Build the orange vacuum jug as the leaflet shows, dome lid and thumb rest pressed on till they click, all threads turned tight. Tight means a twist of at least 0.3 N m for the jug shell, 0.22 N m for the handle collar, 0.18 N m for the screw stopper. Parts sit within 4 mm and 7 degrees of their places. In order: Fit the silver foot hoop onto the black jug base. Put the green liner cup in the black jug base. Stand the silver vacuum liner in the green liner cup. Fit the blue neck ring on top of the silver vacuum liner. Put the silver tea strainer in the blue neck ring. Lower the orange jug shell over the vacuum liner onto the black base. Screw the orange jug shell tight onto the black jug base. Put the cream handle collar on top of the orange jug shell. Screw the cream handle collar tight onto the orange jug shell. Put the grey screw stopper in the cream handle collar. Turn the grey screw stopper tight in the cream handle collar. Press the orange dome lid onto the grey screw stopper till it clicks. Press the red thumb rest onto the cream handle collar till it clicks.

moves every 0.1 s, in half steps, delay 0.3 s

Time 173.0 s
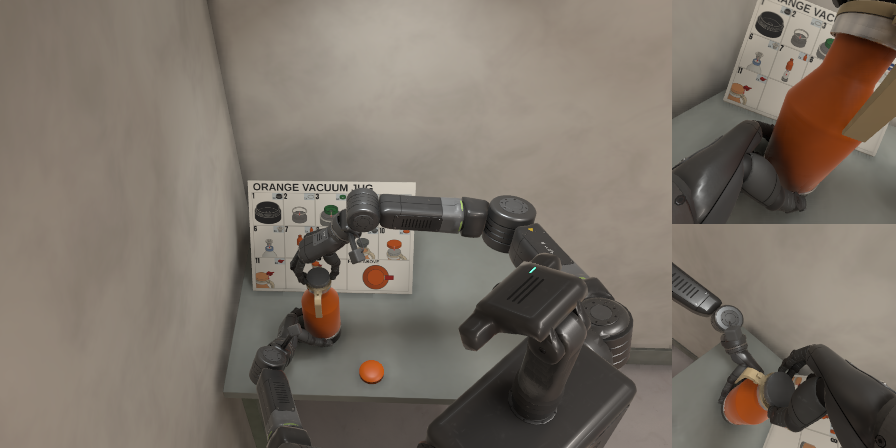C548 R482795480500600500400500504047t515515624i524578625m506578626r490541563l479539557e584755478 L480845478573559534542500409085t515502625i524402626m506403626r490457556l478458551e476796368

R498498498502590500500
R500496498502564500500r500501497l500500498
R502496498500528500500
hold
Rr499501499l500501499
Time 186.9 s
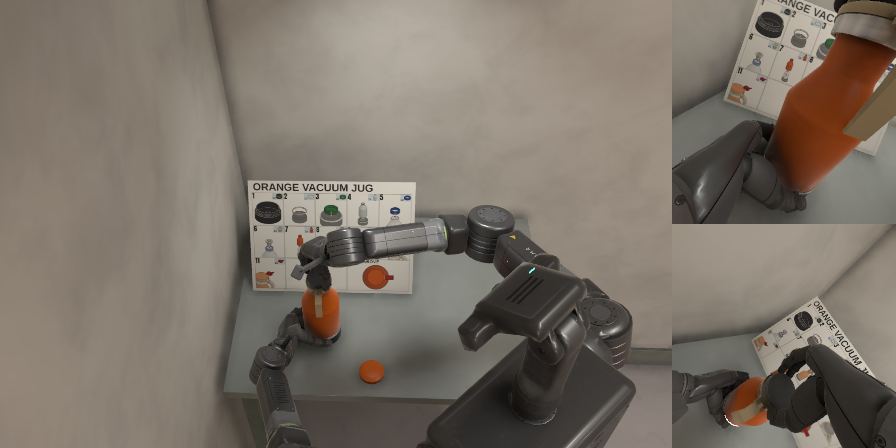C548 R482795480500600500447500585051t515513624i524578625m506580626r490541557l478541552e573756474 L480845478574559534542500409085t515502625i524402625m505402626r490457556l478458551e476796368

R502496500500404502500t500497500i499504500
R500498498500408502500l500500503
R500498498500410502500r500500502l500500502e504488504
R500496498498412502500r500500502
R500496500500412502500l500500502
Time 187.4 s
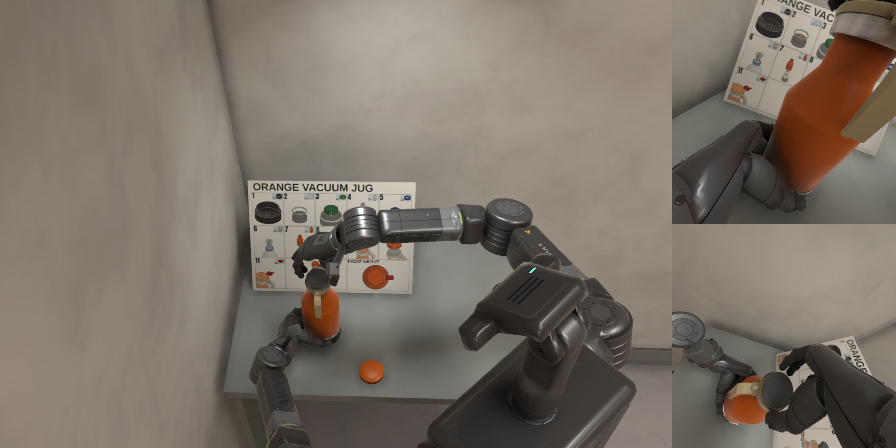C548 R482795480501600500406500534062t515508624i524585625m506585626r490541561l479540556e583755478 L480845478573559534542500409085t515501625i524402625m505402626r490457556l478458551e476796368

R500498498500408500500r500500502
R500498498500410500500r500500502l500500501
R500496496500438502500r500500502
Rl501499501
Rr500500501 Lm501518499
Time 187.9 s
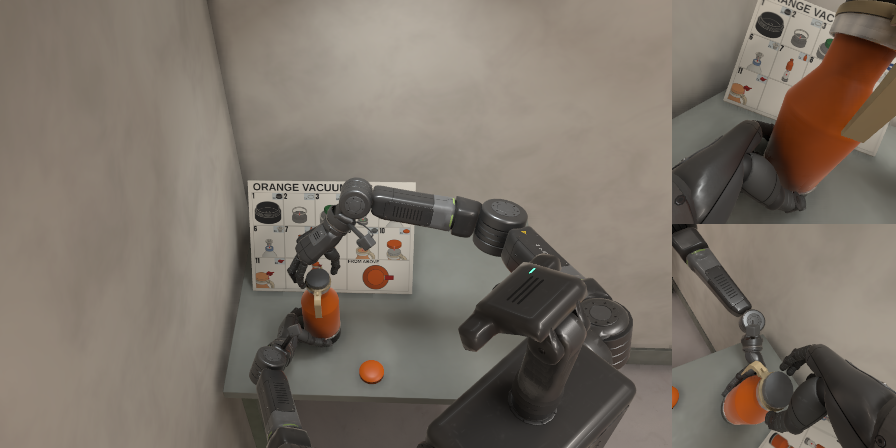C548 R482795480500600500407500463062t515508624i523585625m506585626r490541563l478540558e577755476 L480845478573559534542500409085t515502625i524402625m505402626r490457556l478458551e476796368

R504498498
Rt500502500i500498500m500497500
Rt500505500i500495500m500495500
Rm500495500
R502498498500502500500t500505500i500495500m500494499
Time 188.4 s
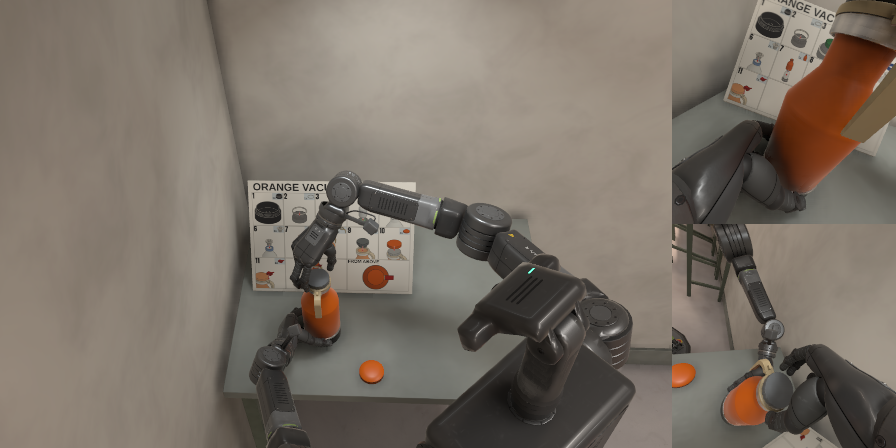C548 R482795480499600500426499433062t515508624i523585625m506585626r490541566l479539560e570754473 L480845478573559534542500409085t515501625i524402625m506402626r490457556l478458551e476796368

R502498498500504500500t500504500i500495500m500494499
Rt500504500i500495500m500494500
R500498498500502500500t500500499i501500500m500499500
R502498498500502500500t501509499i500497499m500497499r500500499l500500499
R502498498500506500500t501518498i499493499m500493498r500500497l500500497
